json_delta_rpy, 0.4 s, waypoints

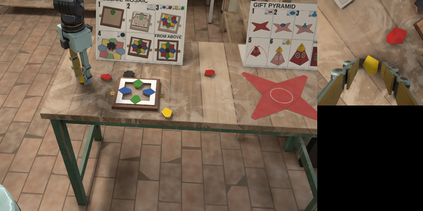R 763 -118 35, 0 0 -100, -68 -73 0, 60. Base. Camera -282 -487 909, 71 2 -70, 5 -100 3

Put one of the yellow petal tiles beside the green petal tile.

{"arm": {"position": {"x": -0.1, "y": 0.2, "z": 0.1}, "rotation": {"roll": -0.2, "pitch": -0.3, "yaw": 0.0}, "grip": 0.11}, "base": {"forward": 0.1, "left": 0.0, "turn_left": 0.0}}
